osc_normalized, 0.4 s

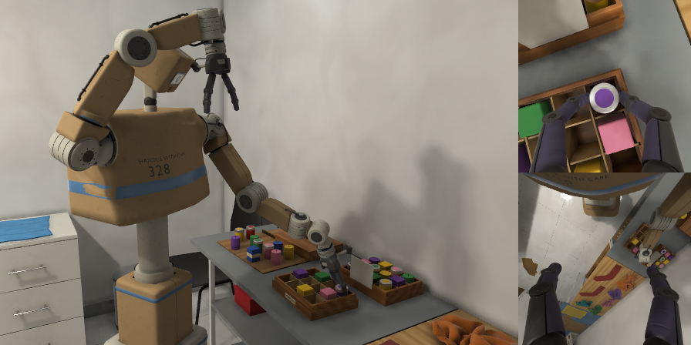R 239 57 709, 14 0 -99, 0 100 0, 126, tips 0 -74 146, 0 74 147. L 509 401 68, 29 28 -92, 67 -74 -1, 39, tips 0 27 146, 0 -28 147. Base. Camera 947 -972 781, -48 85 -21, 87 50 1

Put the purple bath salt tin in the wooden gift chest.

[0.000, 0.000, 0.000, 0.000, 0.000, 0.000, -1.00, 0.000, 0.000, 0.000, 0.000, 0.000, 0.000, 0.000, 0.000, 0.000, 0.000, 0.000, 0.000, 0.14, 0.000, 0.077, 0.004, 0.000, -0.078, 0.007, 0.000, 0.000, 0.000]
